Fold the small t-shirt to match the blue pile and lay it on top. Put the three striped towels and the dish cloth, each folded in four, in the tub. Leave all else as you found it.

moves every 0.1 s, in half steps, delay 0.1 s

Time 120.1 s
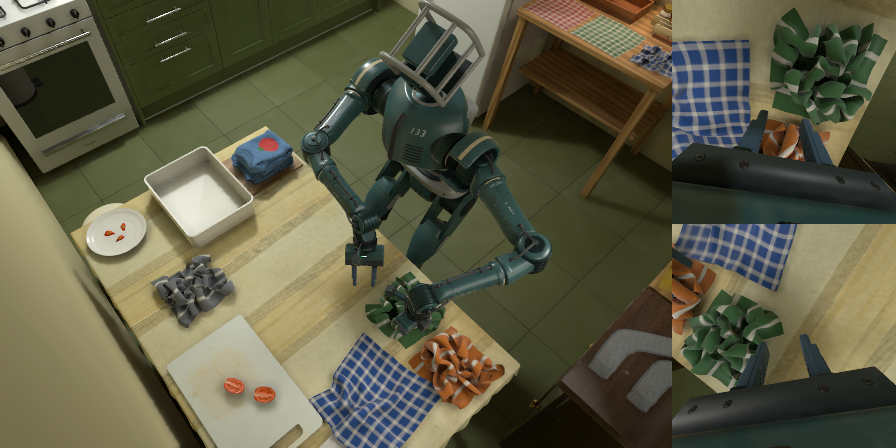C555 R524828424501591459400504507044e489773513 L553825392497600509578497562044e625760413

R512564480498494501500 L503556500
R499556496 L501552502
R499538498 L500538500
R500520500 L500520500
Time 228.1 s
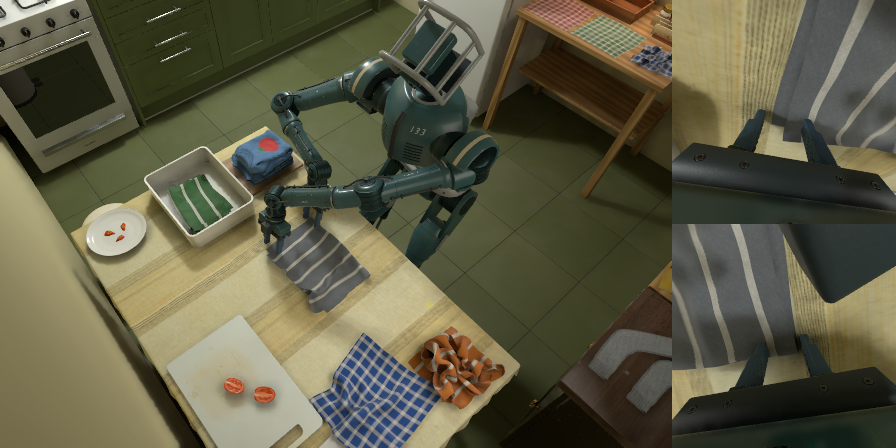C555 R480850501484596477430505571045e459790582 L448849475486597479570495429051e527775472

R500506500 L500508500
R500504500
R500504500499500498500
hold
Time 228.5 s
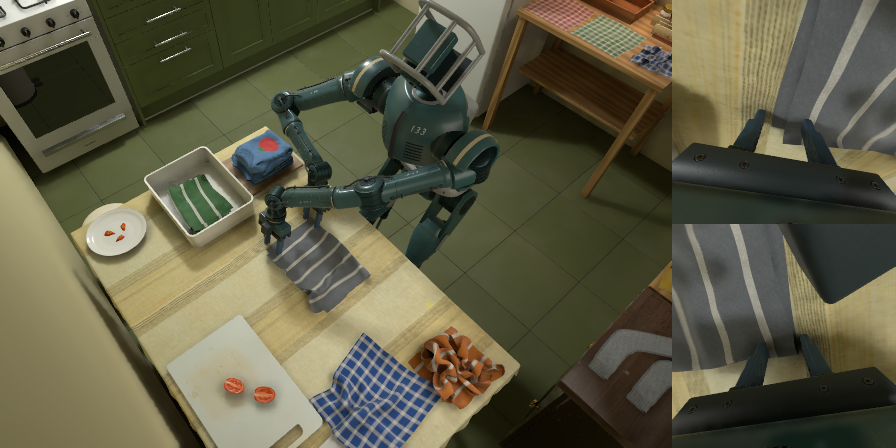C555 R480851501483596477430505571045e459790581 L448850475485597479570495429051e527775473

hold
R503506497500500500494 L503506497502500499494
R506508495 L505506493
R511508488499500498494 L508506491499500498494
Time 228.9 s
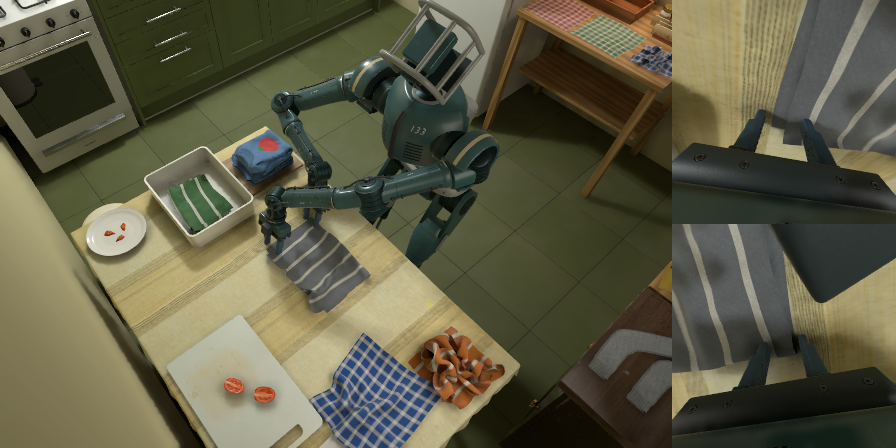C555 R480851501483596477430504571040e459790582 L448850476485597480570496428046e527775472

R511508488 L511506488497500497494
R513508487499500496494 L513506487
R512508490 L510506487499500498494
R509508492499498498494 L508506488
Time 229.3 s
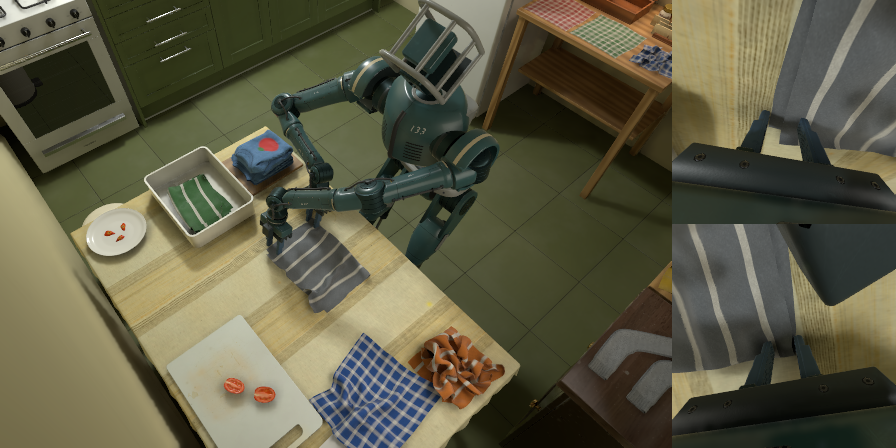C555 R481851500483596478430504572029e459790580 L449850475485597480569496428036e527774469

L505506491497500497494
R503508500499500498494
L502506496499498498494
R500508503502500499494
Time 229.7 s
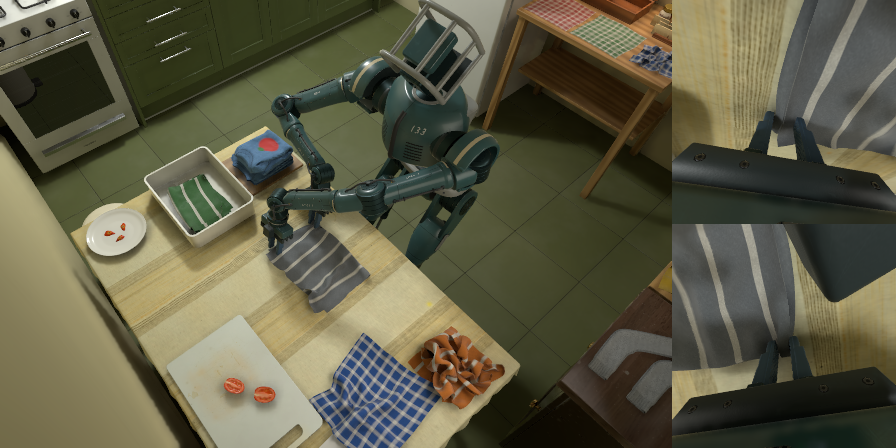C555 R483851498483596476430506571017e459791579 L450850474485597480569496428025e528774468

L502506496499500498494
R497508503502500499496
L500506500500500500494
R498508504503500500497
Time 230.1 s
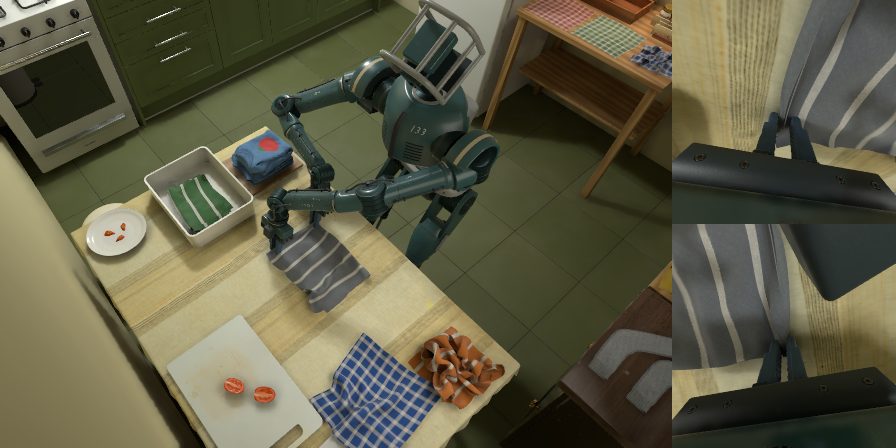C555 R483851498484596476430506571009e459791579 L450850473486597479570495428014e528774468

L498506501500500500496
R497508503503502500497
L500508503503500500497
hold
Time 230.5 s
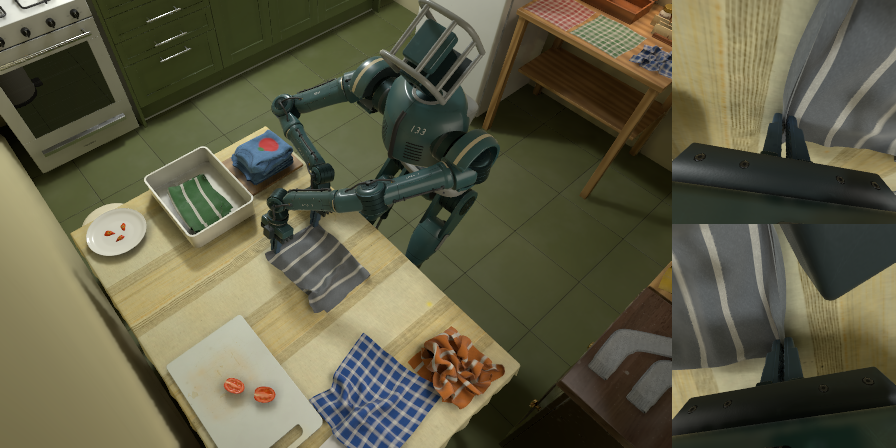C555 R483851498484596476430506571004e459791579 L450850473486597479570495428004e528774468

hold
R498492504 L498490501500500500500e499482498
R497472505503500500504 L498470501500500500497e499470490
R498448501 L499448498500502500500
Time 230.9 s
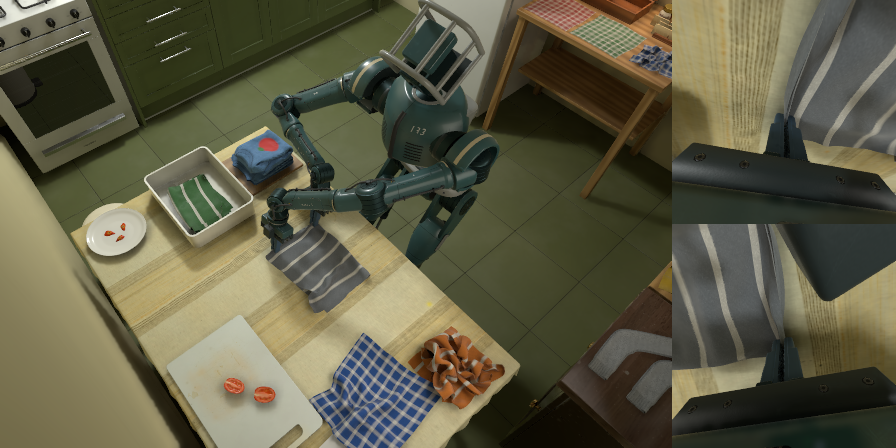C555 R482850499484596477430505571004e459791579 L450849473485597479570495428003e528773468

R500436500501504502500 L502436499503504500500
R500430500503506500500 L500430500504504499504
R499430498503506500500 L502430499504506499500
R500430497503506500500e490464482 L503430497504506499500
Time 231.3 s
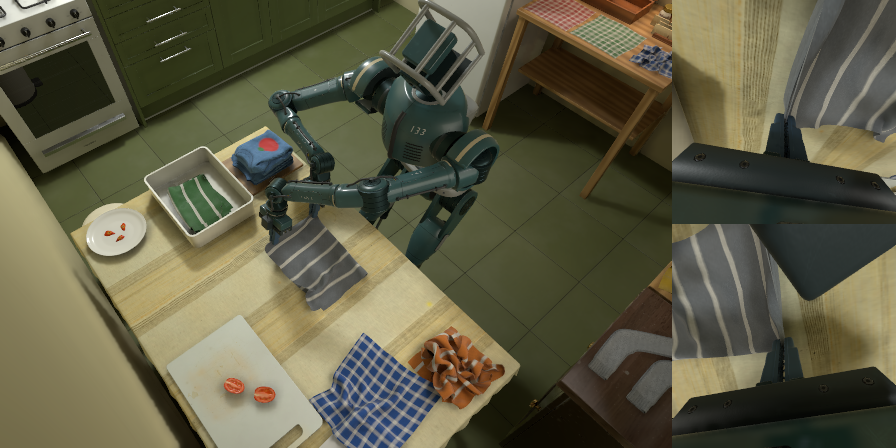C555 R482838499483596478432504573004e457786578 L450837473485597481568496427003e528765463

R502432499503506500500e492464481 L503432495504506499500
R500440497503506500500e493468482 L502440496
R500450497503504500500 L503450497502504499500
R500462497 L503462497502504499500
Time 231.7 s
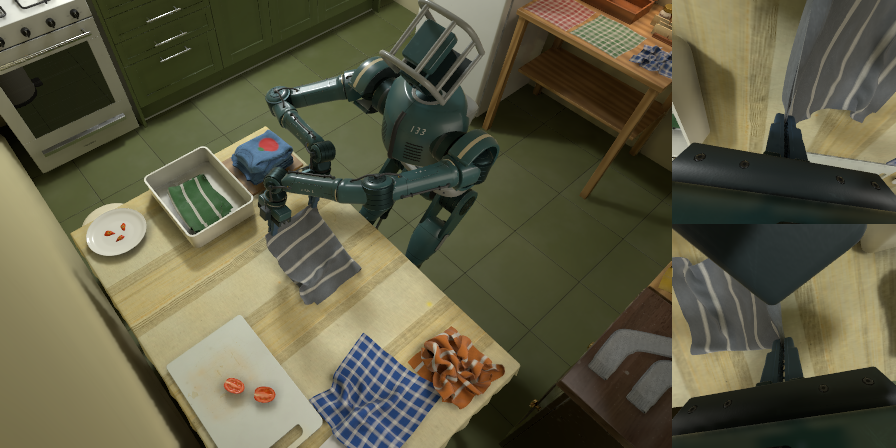C555 R482823498482596481435503576004e455778574 L451821473485598484565498424003e530756459

R500472497501502502500 L502474496
R500488500 L500488500e503488500
Le501490504
hold
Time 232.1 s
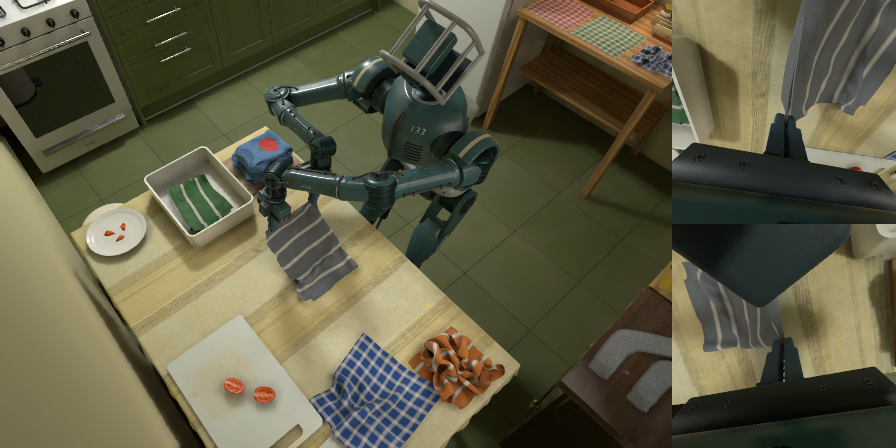C555 R483818498481597482436502577004e455775572 L451816472485598485564498423003e531753458

R500500500 L500500500
hold
hold
hold
R502480496 L502480496501500502500
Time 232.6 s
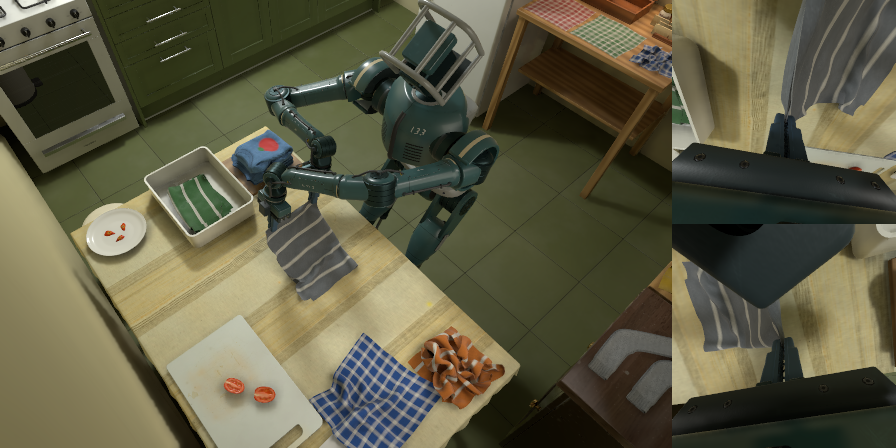C555 R483818498481597482436502577004e455776572 L451816472485598485563498423003e531752458

R504456492501498502500 L505454491503498500500
R505432491504496502500 L508430485503494500500
R504420489504494502500e496438477 L509420482503494500500
R504414489503492500500e497422481 L510414484504494502500
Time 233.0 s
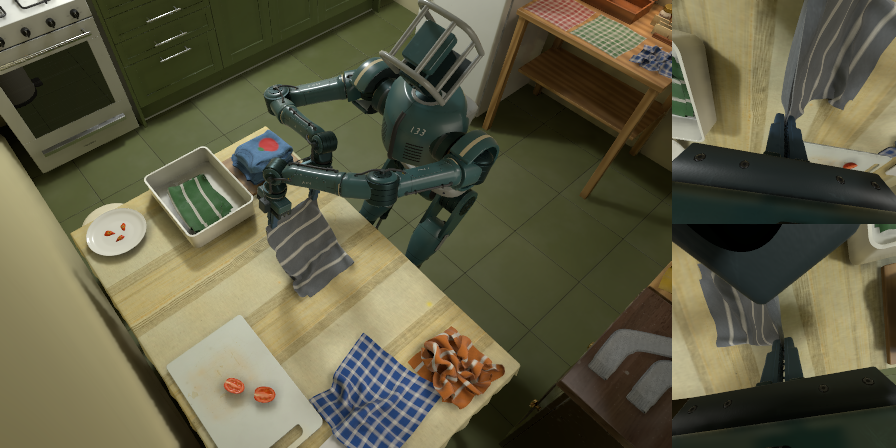C555 R483809497481597483435501576004e455772569 L452808471485598486565499424003e532748456

R502412490504492502500e501416486 L512414483506492501500e509474490
R498414491504492502500e507420489 L510414481506490501500e515462496
R494418492504490502500e509424495 L509418480506490501500e513456503
R491426495504484505500e510430502 L509424480507484502500
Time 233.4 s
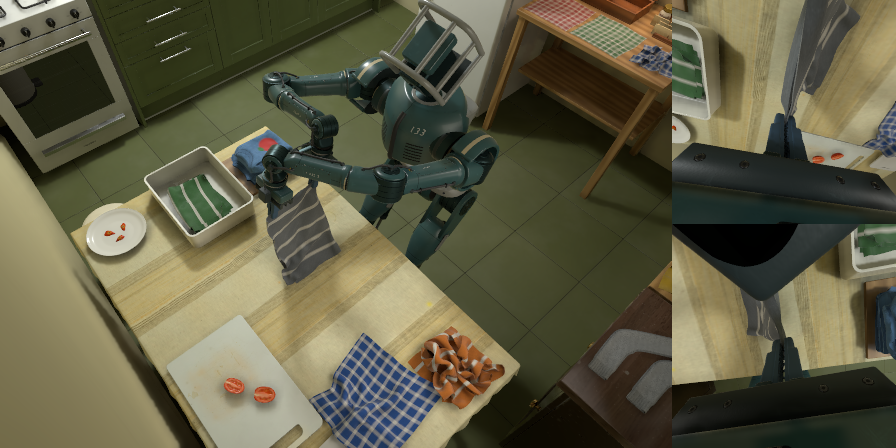C555 R484791494481597484431498572004e455755565 L455790467485598489569502428003e536740454

R486442496505478506500e508452504 L506442482508476504500
R479452497505474506500e506462511 L503454482508472504500
R474460500505472506500e505464519 L502458483510470502500
R467462504504472507500e504474523 L502462483511470504500
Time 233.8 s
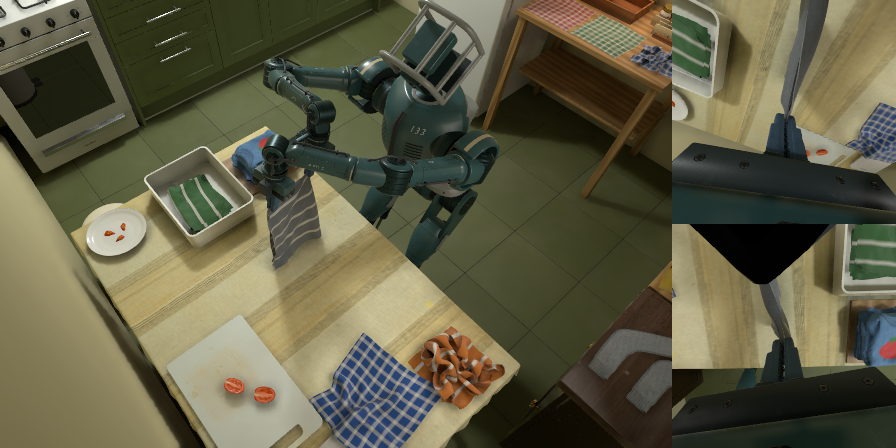C555 R481777494480597484421494561004e457743566 L456776463484598492579508440003e538734454

R461464504504472507500e501488520 L502466483509470505500
R457468505505470506500e500494518 L497468481509470505500
R454470504505470506500 L497468484509470505500
R453472506504472507500 L498472486509470505500
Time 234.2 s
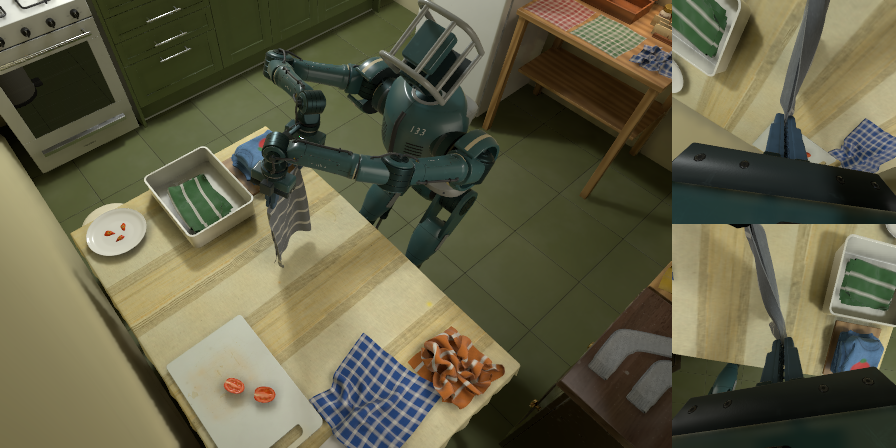C555 R473770494479596483410488542004e457739570 L456768459483598496590514459003e538732455

R454474504504472507500 L498474486508470504500
R454476501505472506500 L497476490511472504500
R454478501505472506500 L498478494509472505500
R457478499504470507500 L498478494508470506500
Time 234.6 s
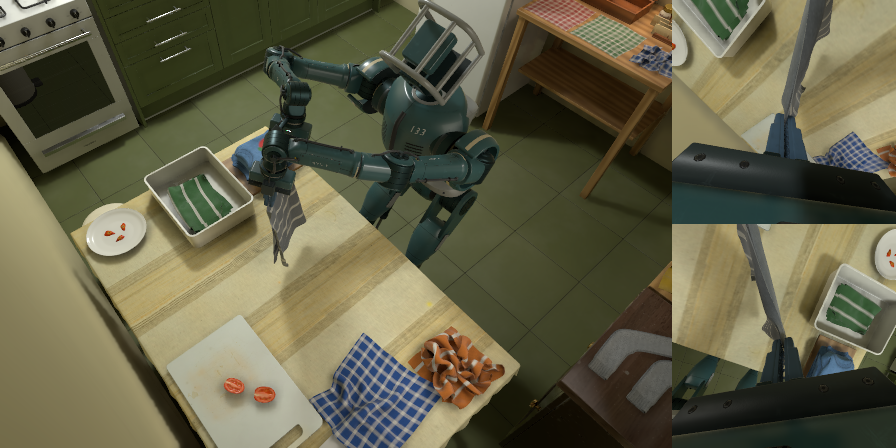C555 R463764495478596482404483523004e457739573 L456763456480598500596519481003e538731456

R461480496502470509500 L497478497506470508500
R461480494501472507500 L497480500505470509500
R460480492499472508500 L497482500505470509500
R461482491499472508500 L499482498505470509500
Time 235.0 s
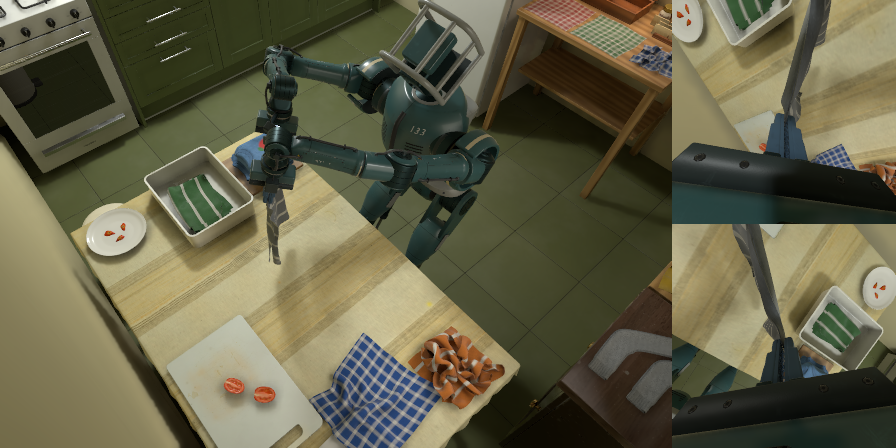C555 R455760495478595479403478504004e457739574 L455759456476597501597524500003e540729454

R461482491499472508500 L497482500505470509500e516484492
R463484489499472508500 L497482500503472510500e516480492
R463484489499472508500 L497484500503472510500
R463484489499472508500 L497484500505470509500
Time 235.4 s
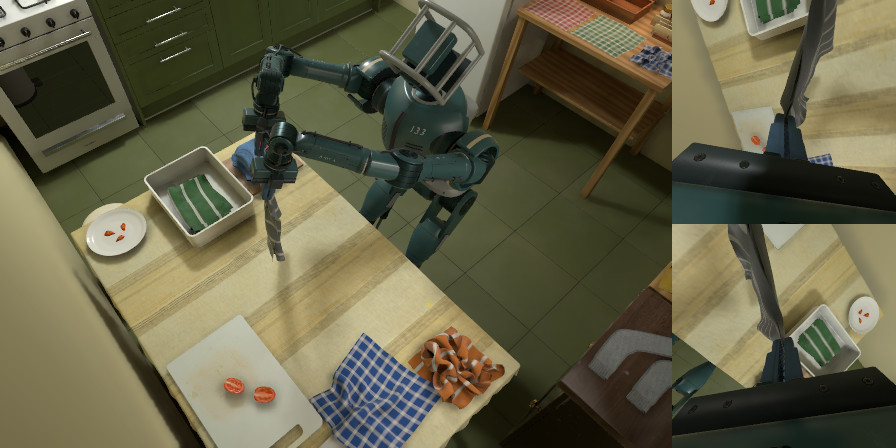C555 R446756493477594474406472482004e457739574 L455754455469595498592531525003e543725452

R460484489499472508500 L496486501506470511500
R459486488501472510500 L496486501505470512500
R460488486499474508500 L497488503503470510500
R462488485499474508500 L497488503503470510500
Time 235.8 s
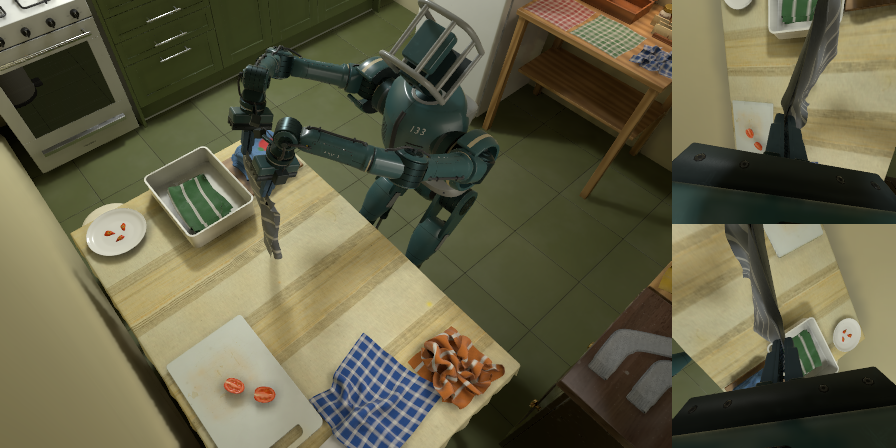C555 R438753491478592469412467465004e457739573 L454751456463593495583535543003e546723451

R460490486499472508500 L495490504503472510500
R466494487499474508500 L495492504504474507500
R470496489499480506500 L495494504504478507500e504488507
R477496491499486506500 L497496503502484506500
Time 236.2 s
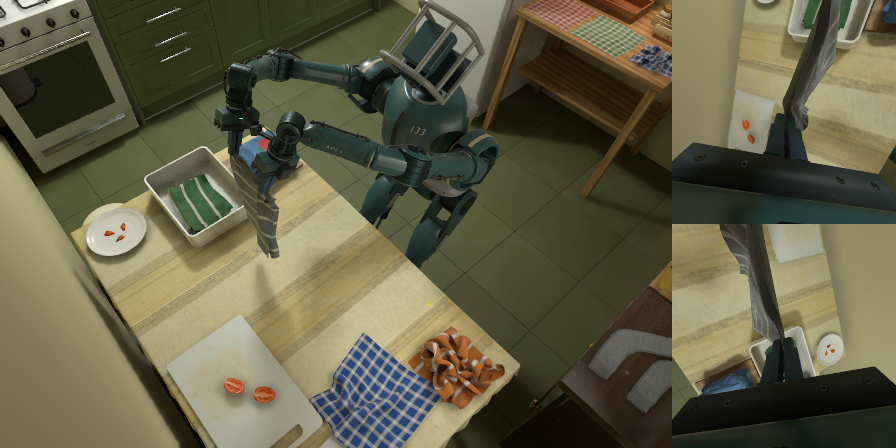C555 R429750488479591464424462447004e458739570 L453749457459590488568539562003e547721451

R484496493499490506500 L500498503501488504500
R492498496500494503500e503492500 L500498500
L500498500500498500500
hold
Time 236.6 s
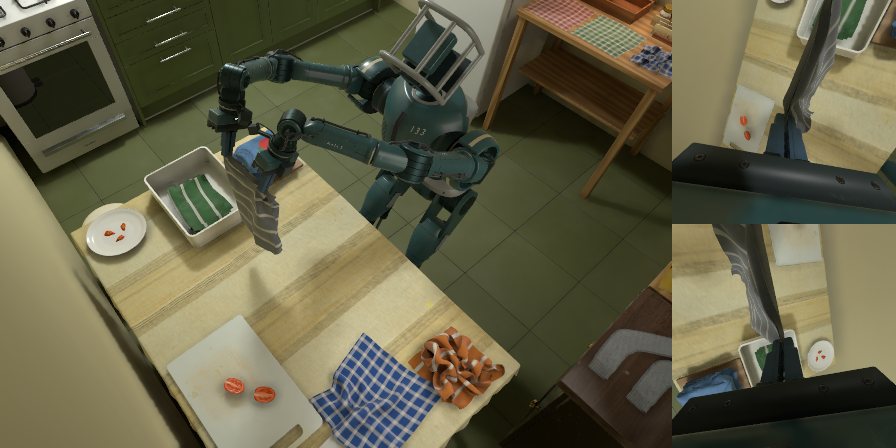C555 R426750486479590462430459441004e458738568 L453748457457589486561540569003e548720452

hold
hold
hold
hold
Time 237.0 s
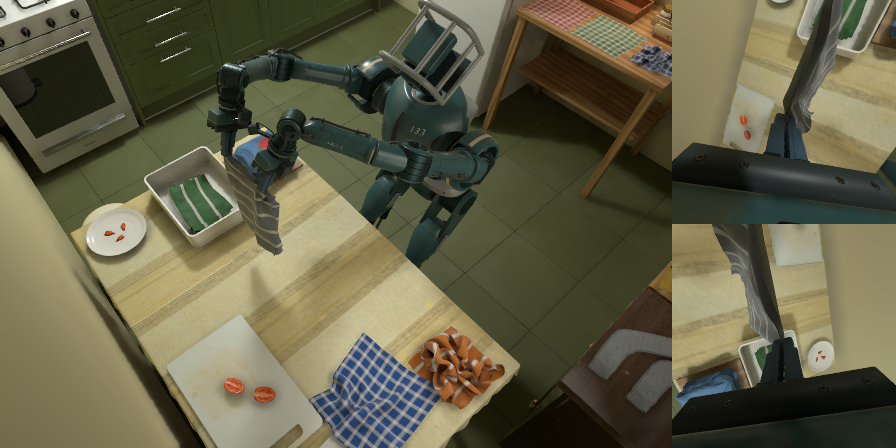C555 R425750486480590462430459441004e458738568 L453748457457589486561540569003e547720452

hold
hold
hold
hold
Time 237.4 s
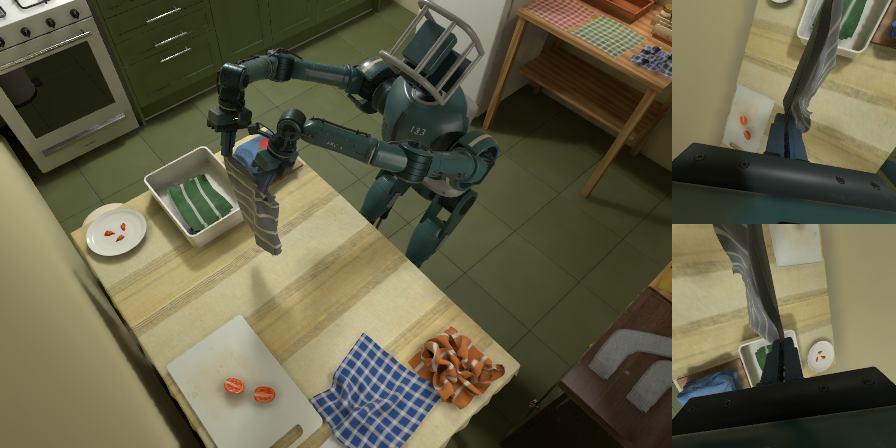C555 R425750486480590462430459441004e458738568 L453748457457589486561540569003e547720452

hold
hold
hold
B501498500
B502495499
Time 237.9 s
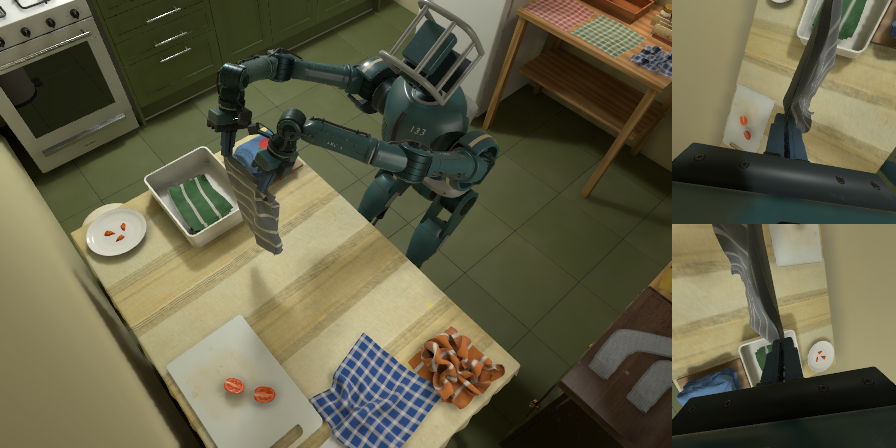C555 R425750486480590462430459441004e458738568 L453748457457589486561540569003e547720452

B503490498
B503486498
B505481498
B506477497
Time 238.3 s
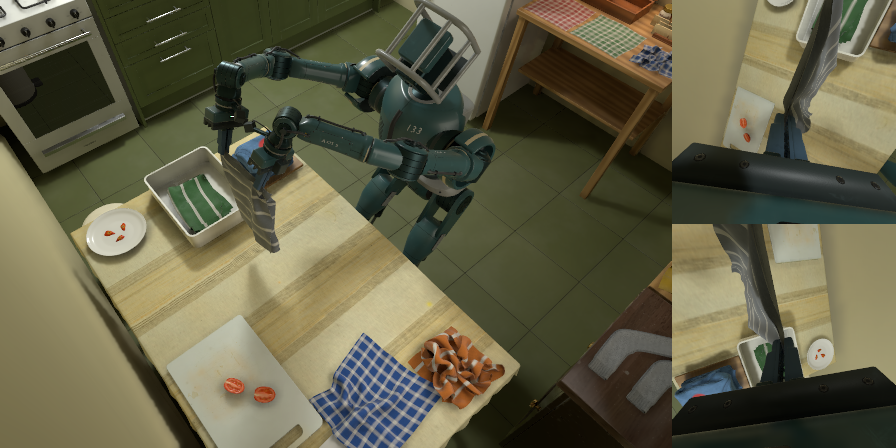C555 R422750489479590462430459442004e455738571 L449748460457589486561540568003e544720454

B507473496
B508470495
B509468495
B509466495
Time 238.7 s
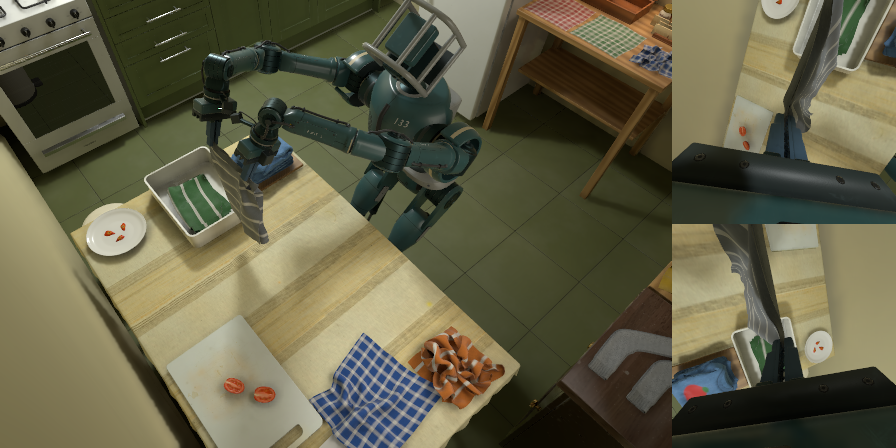C555 R414750496479590462429459442004e446738579 L441748467457589486562540568003e534720462

B509463494
B510462494
B510462494
B510462494
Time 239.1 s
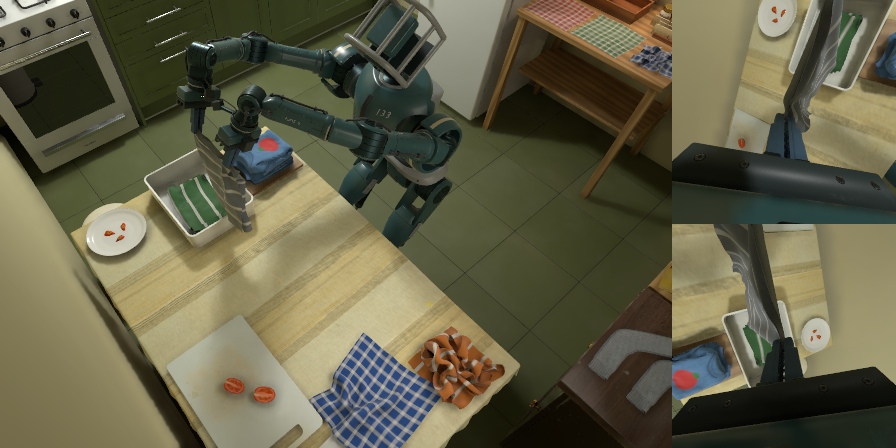C555 R401750508478590463428459444004e434738591 L427748479457589487563540567003e520720472

B510462494
B510463495
B509465495
B508468495
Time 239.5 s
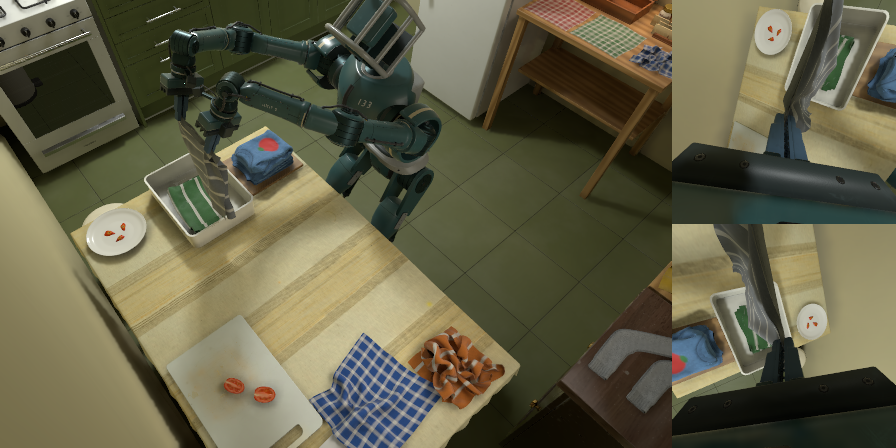C555 R385750523478590463427459445004e422738604 L411748493457589488564540566003e505720483

B508471495
B507473496
B506477497
B505481497
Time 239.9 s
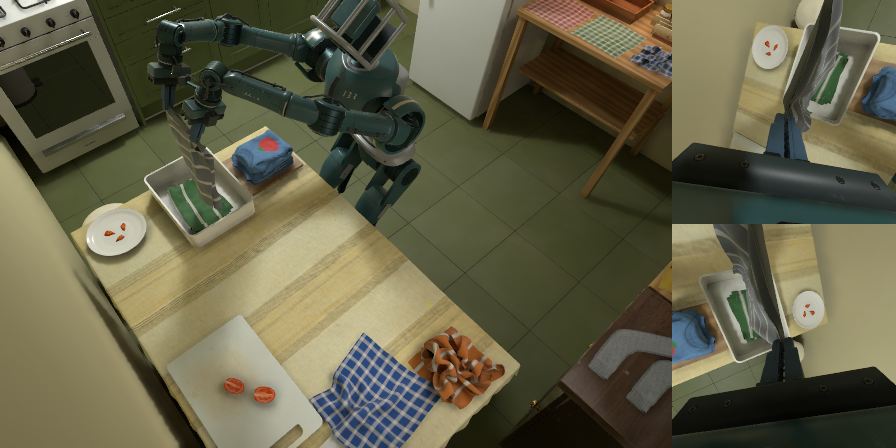C555 R376750533477590463426459446004e412738614 L401748503456589488565540565003e494720493

B504485497
B503490498
B502494499
hold
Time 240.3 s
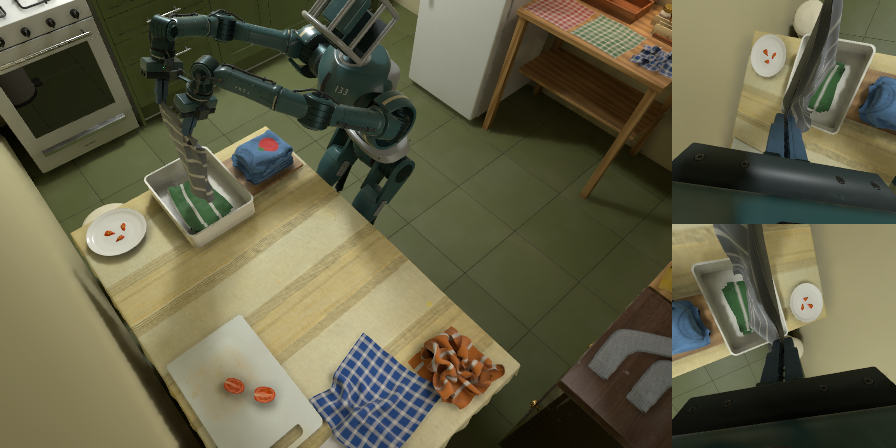C555 R369750540477590463426459447004e407738620 L394748509456589489565540564003e488720497

hold
hold
hold
R500500500 L500500500
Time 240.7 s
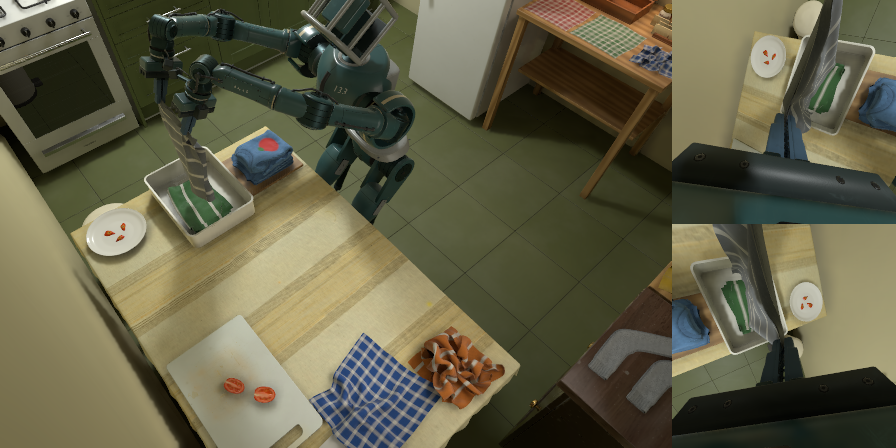C555 R368750540477590464426459447004e407738620 L393748510456589489565540564003e488720498

hold
R496504498498500501500 L496504498498500501500
R488512495497500505500 L488512495497500505500
R480524491494502508500 L480524491495498507500
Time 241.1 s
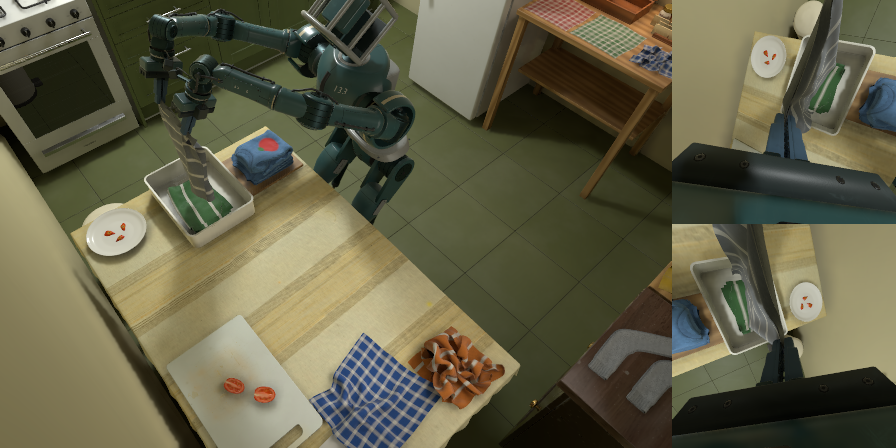C555 R368750540477590463426459447004e407738620 L393749510456589488565541564003e487720498

R472532485492502509500 L474534485492496509500
R467538483491502510500 L469538482489496512500
R466540481490502513500 L468540480489498512500
R466540478490502513500 L469540479491498510500
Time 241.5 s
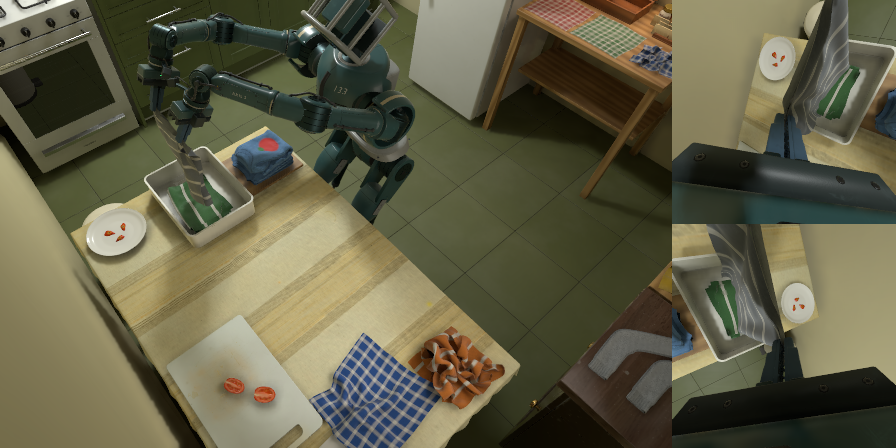C555 R363756537471586459428452450004e405743622 L388755507450585483561548563003e486723497

R470540476491502510500 L470540476492496512500
R472538476491502510500 L472536476492498512500
R476534478493502511500 L476532478492498509500e494510499
R482526481494502508500 L482524481494498508500
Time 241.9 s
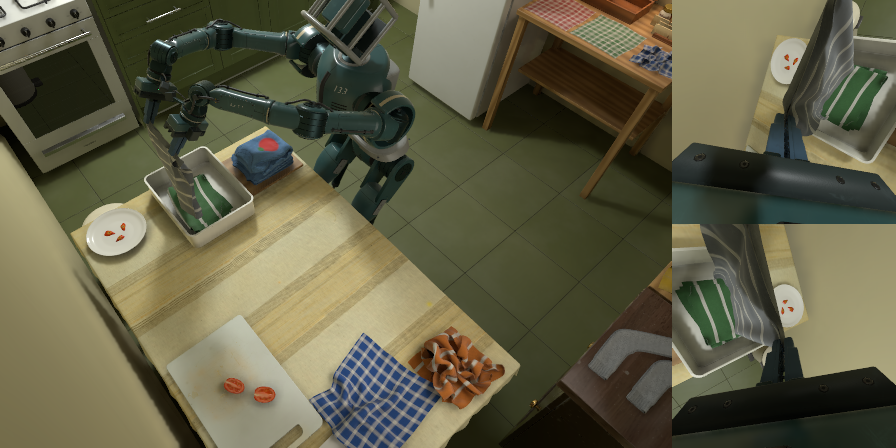C555 R356765532463580453432442455004e404749622 L381764502444580477556557561003e484727495

R486518486495502507500 L486520486495498507500
R491512492 L491514489
R496504495498500501500 L496504495498500501500
R499502498498500501500 L499500498498500501500
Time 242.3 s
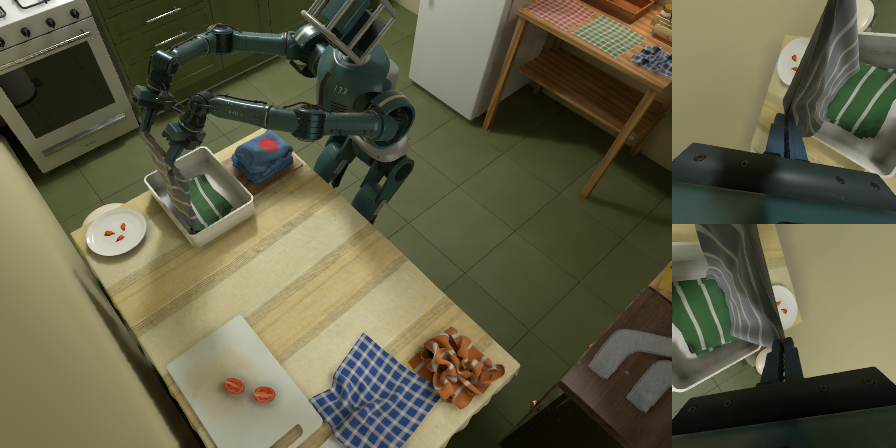C555 R353769529459577452434438458004e404751622 L378768499441576473552561559003e483729495

hold
hold
hold
hold
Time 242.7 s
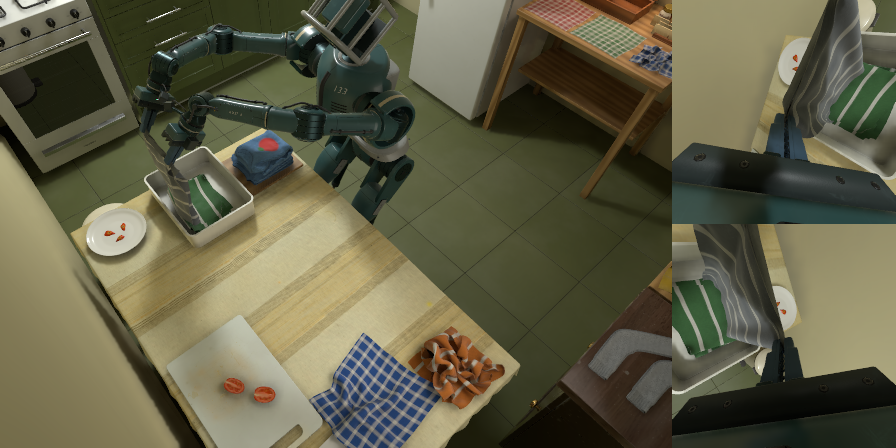C555 R353769529458576451434437458004e404752622 L378768499441576473552562559003e483729495

hold
hold
hold
hold
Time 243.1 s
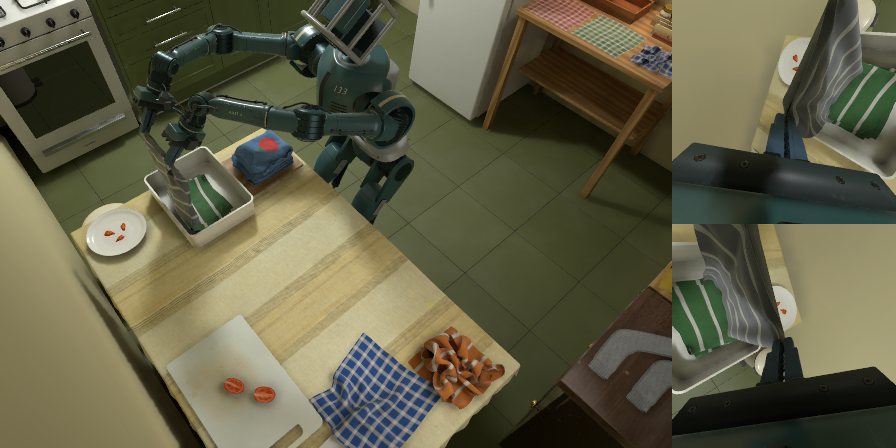C555 R353769529458577451434437458004e404752622 L378768499441576473552562559003e483729495

hold
R500516500 L500516500
R503532503502500499500 L504534502
R520538517505498493500e498510523 L521538516503500495500
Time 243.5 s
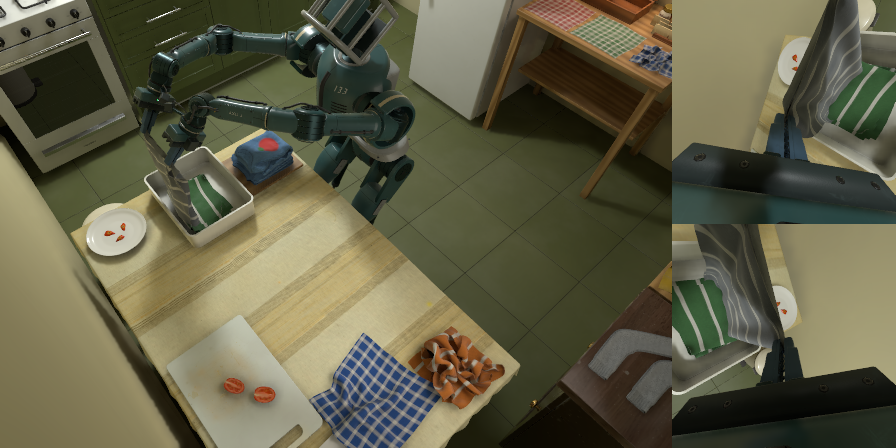C555 R353772529458577451434437458004e403752622 L378770499441576473552562559003e483729495

R540530532508498491500e498504533 L540530532509502490500
R549526543511498488500e499502537 L550524542513504487500
R553528545513498484500e501502536 L554528543513504484500
R553528545514496483500 L553528542513504484500
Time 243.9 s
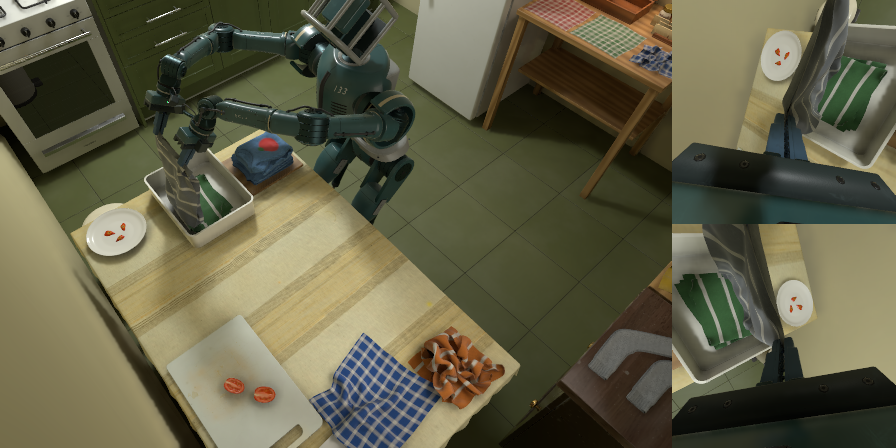C555 R361778536465582455431445453004e403754628 L386777506446581479557554561003e486729491

R551530543514496483500 L551530543514504483500
R550536542514496483500 L550536542514504483500e508502488
R547542541514496483500 L549542540514504483500e507504489
R545546538514498486500 L544544537513504484500
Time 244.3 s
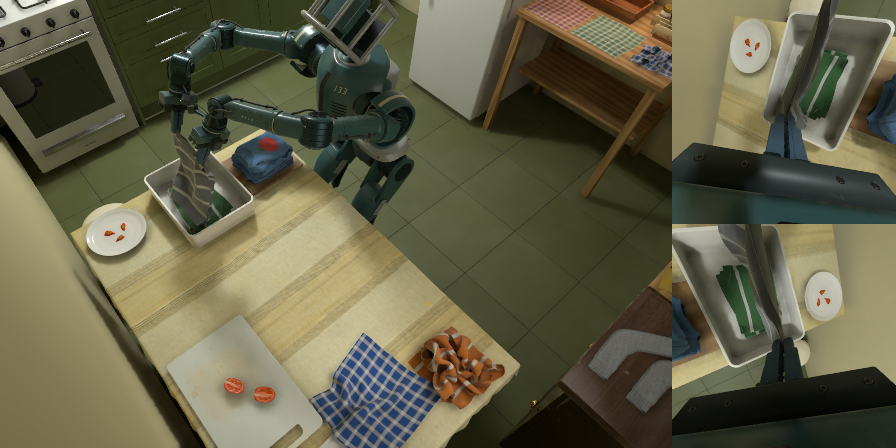C555 R371784544475589462427457448004e404755635 L396783514454588487564542564003e488728488

R542548535514498486500 L541548534511504485500
R536552530511498485500 L537554529511504485500
R532558526511496485500 L533558527511504485500
R526562522511498488500 L526562522509502490500
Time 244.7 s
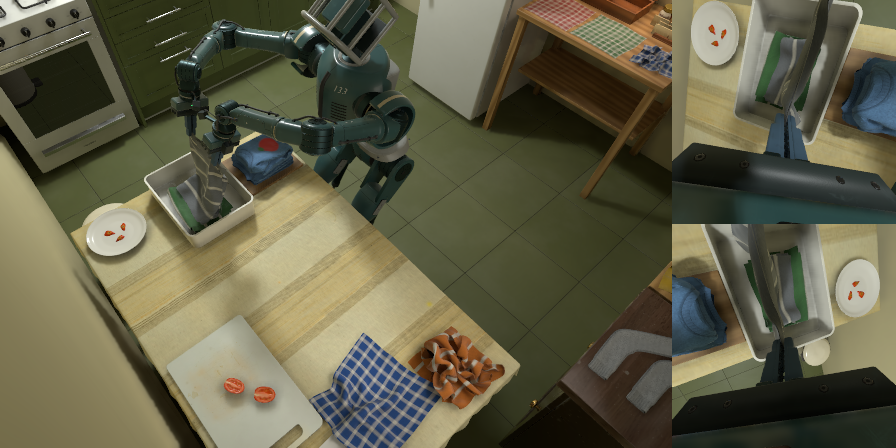C555 R380794551485594470424470443004e404759639 L404793521464593496570530565003e489732485

R521562519509498490500e502516509 L523562518508502491500e492526494
R516556513506498492500e501512507 L517558512506502492500e492522496
R509548508503498495500 L510548509505502493500e493520498
R505540506503500497500 L507538505
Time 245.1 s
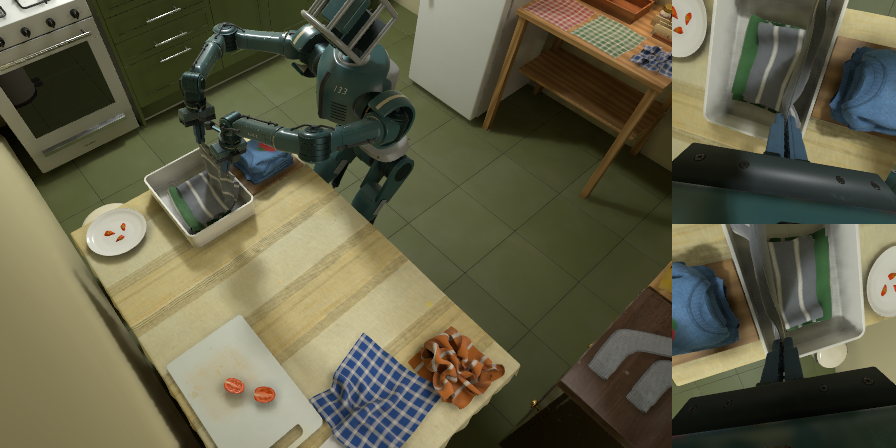C555 R385808555494597476423480440004e404762641 L410807525472596503573520565003e487737484

R503526503503500497500 L503526500502502499500
R501514502 L503514500502500499500
L500504500502500499500
L500500500
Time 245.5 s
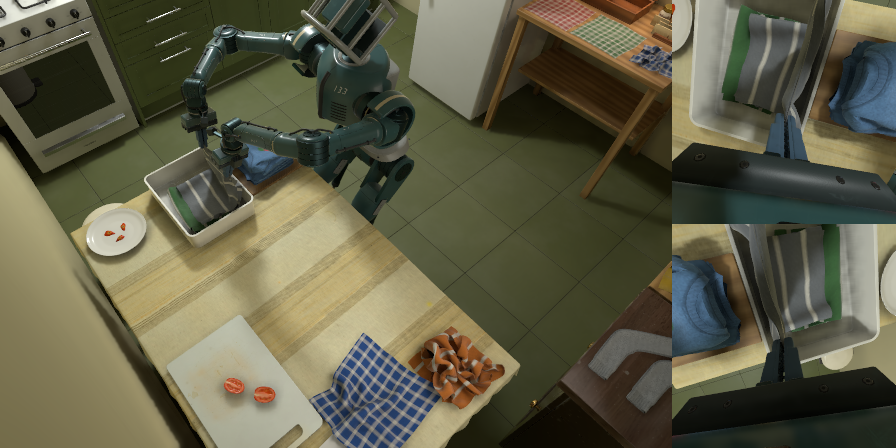C555 R385813556495597477422482439004e404765641 L410812525473596505574518565003e486740483

hold
hold
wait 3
R488506492 L488504492497500500500
R477512482498500501500 L477512482494500499500
